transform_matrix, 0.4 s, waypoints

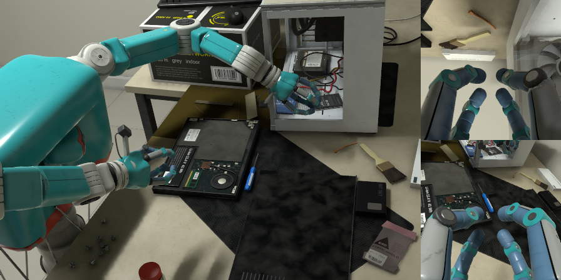R 388 26 216, 37 86 -36, 73 -51 -45, 26, tips 0 -19 123, 20 0 123, 0 20 123, -20 0 123. L 627 424 135, 78 11 -62, -53 64 -55, 20, tips 0 17 123, 16 0 123, 0 -16 123, -17 0 124. Camera 906 -751 936, -37 72 -59, 92 36 -14
right matrix: 0.572 0.733 0.367 0.388 0.100 -0.507 0.856 0.026 0.814 -0.453 -0.364 0.216; gripper: 0.026; thumb: 0.000 -0.019 0.123; index: 0.020 0.000 0.123; middle: 0.000 0.020 0.123; ring: -0.020 0.000 0.123
left matrix: -0.339 -0.532 0.776 0.627 -0.757 0.644 0.111 0.424 -0.559 -0.550 -0.621 0.135; gripper: 0.020; thumb: 0.000 0.017 0.123; index: 0.016 0.000 0.123; middle: 0.000 -0.016 0.123; ring: -0.017 0.000 0.124

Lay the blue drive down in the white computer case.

right matrix: 0.573 0.733 0.367 0.388 0.103 -0.508 0.855 0.028 0.813 -0.452 -0.366 0.216; index: 0.019 0.000 0.123
left matrix: -0.401 -0.512 0.760 0.628 -0.742 0.667 0.058 0.445 -0.537 -0.541 -0.648 0.136; gripper: 0.023; thumb: 0.000 0.019 0.124; index: 0.017 0.000 0.123; ring: -0.017 0.000 0.123
